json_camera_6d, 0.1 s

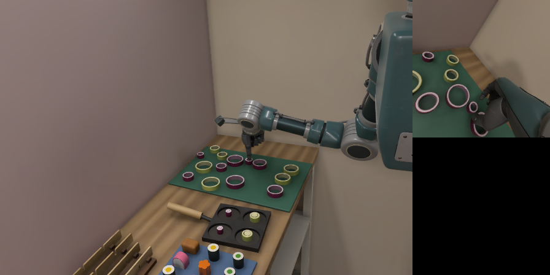R 156 54 1247, 10 89 45, 13 -46 88, 19, tips 15 23 125, 15 71 125, 7 44 74, -10 40 66, -21 39 60. Base. Camera 660, -9 -90 -43
{"arm": {"position": [0.156, 0.054, 1.247], "rotation": [-0.987, 0.031, 0.159, 0.127, -0.459, 0.879], "gripper": 0.019, "thumb": [0.015, 0.023, 0.125], "index": [0.015, 0.071, 0.125], "middle": [0.007, 0.044, 0.074], "ring": [-0.010, 0.040, 0.066], "little": [-0.021, 0.039, 0.060]}, "base": [0.000, 0.000, 0.000]}

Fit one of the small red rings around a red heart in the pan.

{"arm": {"position": [0.156, 0.055, 1.248], "rotation": [-0.987, 0.033, 0.157, 0.124, -0.460, 0.879], "gripper": 0.019, "thumb": [0.015, 0.022, 0.125], "index": [0.015, 0.071, 0.125], "middle": [0.007, 0.044, 0.074], "ring": [-0.010, 0.040, 0.066], "little": [-0.021, 0.039, 0.060]}, "base": [0.000, 0.000, 0.000]}
